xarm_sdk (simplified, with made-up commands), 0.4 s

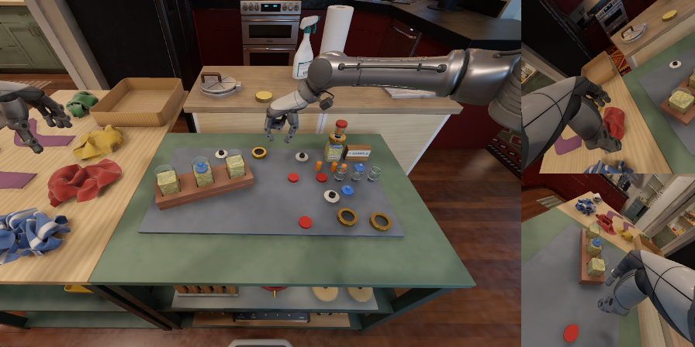R 674 -55 200, 0 1 -100, 18 98 1, 17, tips 15 27 134, 16 74 136, 7 47 80, -11 43 71. L 545 482 306, 0 0 -100, -100 -10 0, 78, tips 11 -4 134, 25 -97 136, 7 -98 135, -11 -98 131. Base. Head 0 46. Camera 136 2 600, 69 0 -72, 0 -100 0
right.set_servo_cartesian([674.1, -54.8, 199.6, 179.3, 0.1, 169.7])
right.set_gripper_position(140)
right.move_thumb(14.7, 27.3, 134.5)
right.move_index(16.2, 74.4, 135.5)
right.move_middle(6.7, 46.8, 79.7)
right.move_ring(-10.5, 43.1, 70.9)
left.set_servo_cartesian([545.3, 481.7, 305.8, 180.0, 0.3, -84.4])
left.set_gripper_position(636)
left.move_thumb(10.9, -3.8, 134.0)
left.move_index(25.3, -97.5, 135.6)
left.move_middle(6.8, -97.8, 135.2)
left.move_ring(-11.2, -98.0, 131.4)
base.move(0.0, 0.0, 0.0)
head.move(0.1, 45.8)

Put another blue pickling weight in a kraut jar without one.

right.set_servo_cartesian([691.8, -158.7, 193.7, 179.6, -0.2, 169.7])
right.move_thumb(14.6, 27.0, 134.4)
right.move_index(15.9, 74.3, 135.3)
right.move_middle(6.7, 47.1, 79.3)
right.move_ring(-10.5, 43.1, 70.6)
left.set_servo_cartesian([545.3, 481.6, 305.8, 180.0, 0.3, -84.4])
left.move_thumb(11.4, -4.4, 134.0)
left.move_index(25.3, -97.6, 135.6)
left.move_middle(6.8, -97.9, 135.3)
left.move_ring(-11.2, -98.1, 131.4)
base.move(0.0, 0.2, 0.0)
